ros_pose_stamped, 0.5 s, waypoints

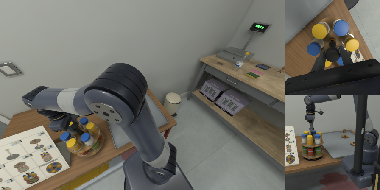R 372 331 240, 0 0 -100, -94 33 0, 40. Base. Camera 13 118 708, 63 -32 -71, -45 -89 0
pose: {position: {x: 0.3715, y: 0.3310, z: 0.2398}, orientation: {x: -0.577, y: 0.816, z: -0.001, w: 0.001}}
gripper: {position: 0.0403}
base: {forward: 0.0000, left: 0.0000, turn_left: 0.000}

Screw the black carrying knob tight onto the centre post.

pose: {position: {x: 0.3714, y: 0.3313, z: 0.2399}, orientation: {x: -0.734, y: 0.680, z: -0.003, w: 0.001}}
gripper: {position: 0.0432}
